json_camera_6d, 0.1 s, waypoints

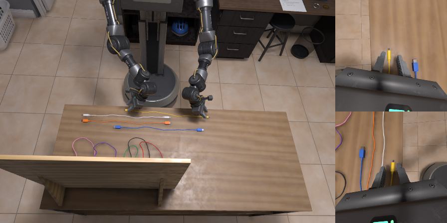R -232 -29 1359, -61 47 64, -22 -87 44, 32. L 229 13 1372, 50 52 69, -26 85 -45, 32. Base. Camera 1261, 7 -46 -89
{"right": {"position": [-0.232, -0.029, 1.359], "rotation": [-0.760, -0.130, -0.637, -0.215, -0.874, 0.435], "gripper": 0.032}, "left": {"position": [0.229, 0.013, 1.372], "rotation": [0.826, -0.047, -0.562, -0.261, 0.852, -0.455], "gripper": 0.032}, "base": [0.000, 0.000, 0.000]}

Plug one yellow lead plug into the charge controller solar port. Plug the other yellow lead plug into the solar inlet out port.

{"right": {"position": [-0.237, -0.023, 1.370], "rotation": [-0.756, -0.125, -0.642, -0.220, -0.876, 0.429], "gripper": 0.032}, "left": {"position": [0.235, 0.019, 1.384], "rotation": [0.825, -0.043, -0.563, -0.268, 0.847, -0.458], "gripper": 0.032}, "base": [0.000, 0.000, 0.000]}
